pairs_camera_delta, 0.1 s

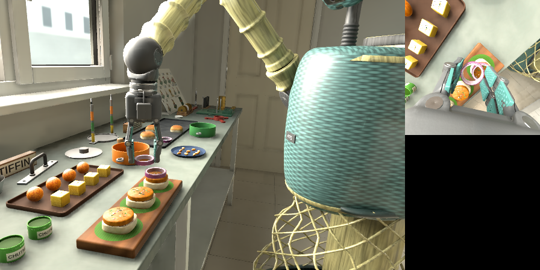R -144 44 725, -4 97 26, 98 -1 21, 47. Camera 331, 5 -97 -24

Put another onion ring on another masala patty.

position x=+5 y=+25 z=-50 rotation rx=-0.3 ry=-2.9 rz=-0.8 grip=-3
